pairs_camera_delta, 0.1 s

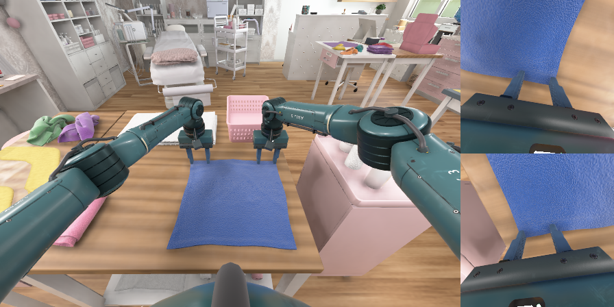R 136 25 685, 1 76 65, -100 1 1, 50. L -113 24 684, 2 77 64, -100 2 1, 51. Base. Head 0 40. Camera 1279, 0 -77 -64

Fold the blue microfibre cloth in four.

R: position x=+0 y=+2 z=+1 | L: position x=+0 y=+2 z=+2 | base forward=+0 left=+0 turn_left=+0.0
